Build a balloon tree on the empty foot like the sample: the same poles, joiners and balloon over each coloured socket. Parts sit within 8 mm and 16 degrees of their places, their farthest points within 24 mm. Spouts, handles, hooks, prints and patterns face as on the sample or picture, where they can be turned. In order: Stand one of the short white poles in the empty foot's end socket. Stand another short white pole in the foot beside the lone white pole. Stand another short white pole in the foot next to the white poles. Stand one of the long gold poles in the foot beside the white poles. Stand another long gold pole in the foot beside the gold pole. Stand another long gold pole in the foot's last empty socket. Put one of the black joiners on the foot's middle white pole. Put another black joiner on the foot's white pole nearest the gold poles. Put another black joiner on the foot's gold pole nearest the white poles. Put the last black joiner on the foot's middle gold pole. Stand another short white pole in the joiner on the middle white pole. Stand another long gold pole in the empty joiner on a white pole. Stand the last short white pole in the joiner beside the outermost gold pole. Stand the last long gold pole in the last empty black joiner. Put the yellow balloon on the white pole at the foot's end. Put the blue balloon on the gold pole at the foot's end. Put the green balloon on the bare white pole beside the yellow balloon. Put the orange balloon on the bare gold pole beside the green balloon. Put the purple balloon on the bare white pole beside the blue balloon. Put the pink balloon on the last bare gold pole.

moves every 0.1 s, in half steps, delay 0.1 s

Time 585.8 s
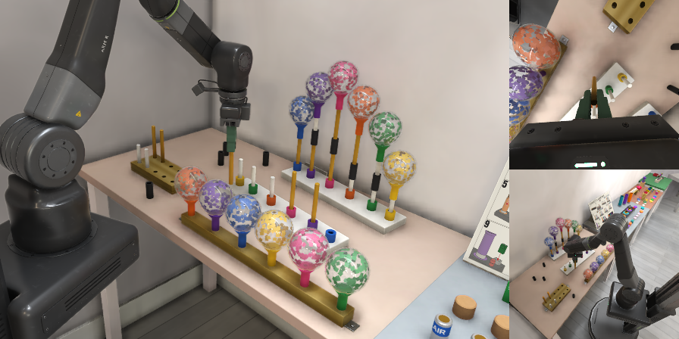C526 R494624532500600500508500600010e441499494

R574494427
R574494427
R574494427
R574494427
R575494428
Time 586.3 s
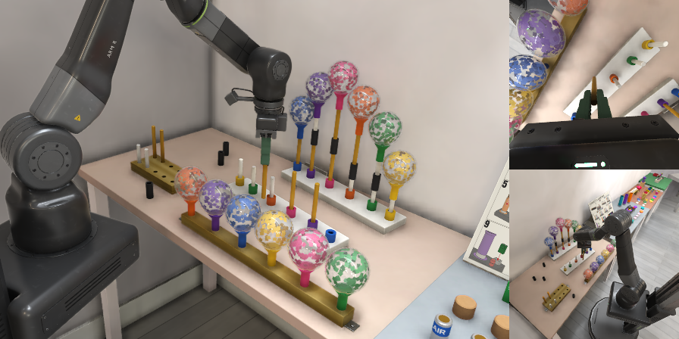C526 R513623514500600500508500600010e453500486

R577494429
R579494433
R583494440
R584496452
R582500466
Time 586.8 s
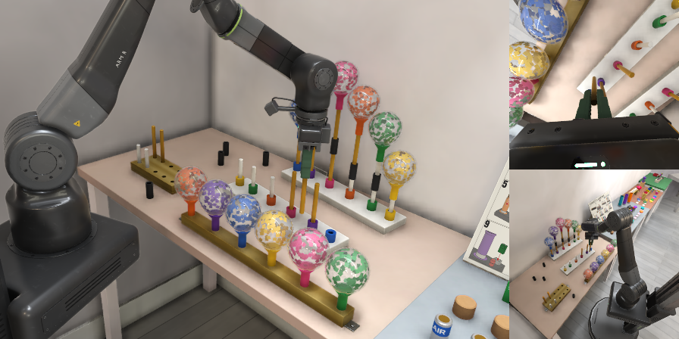C526 R537621494500600500508500600010e466506479

R564504480
R539512489
R517514496
hold
hold
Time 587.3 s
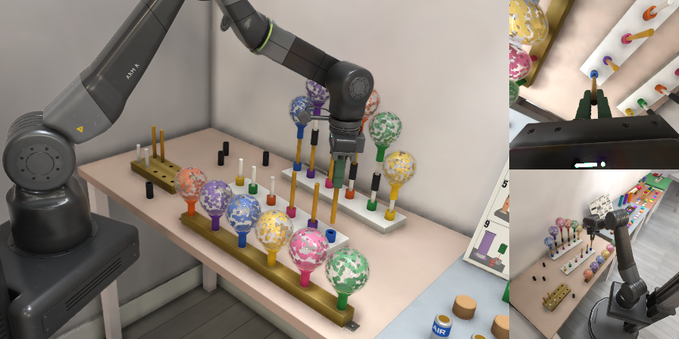C526 R553624488500600500508500600010e476513477

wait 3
R496498499
hold
hold
R497498500
hold
R497500500
R496510499
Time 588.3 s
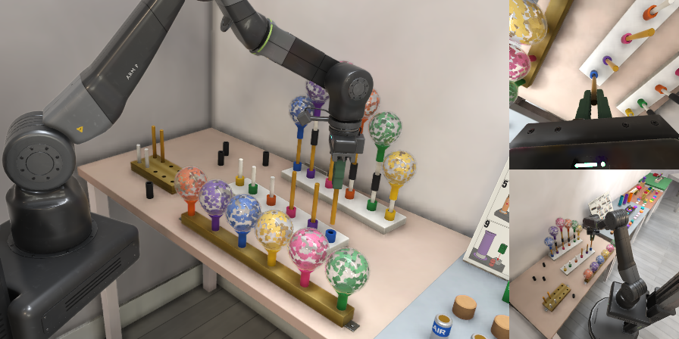C526 R552624489501600500508500600010e476513478

R496520499
R499522499
R499518499
R496516499
R497514500
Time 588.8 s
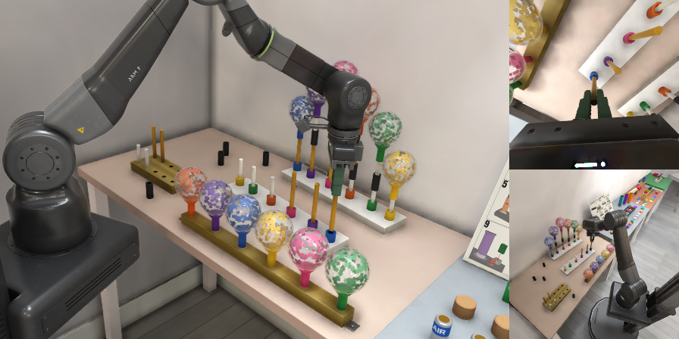C526 R552629488500600500508500600010e478515478

R500514500
R499518499
R497524500
R497528500
R497530500
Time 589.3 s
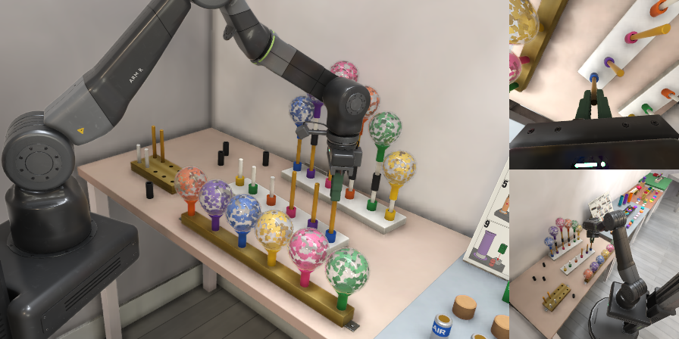C526 R552632488501600500508500600010e479517479

R497528500
R497526500
R497524500
R497526500
R497528500
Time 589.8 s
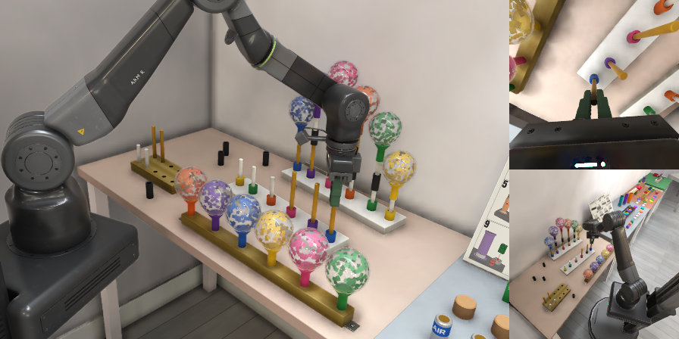C526 R552635488501600500508500600010e481518479

R497530500
R497532500
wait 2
R497524500
R497514500
R497506500
R497498500
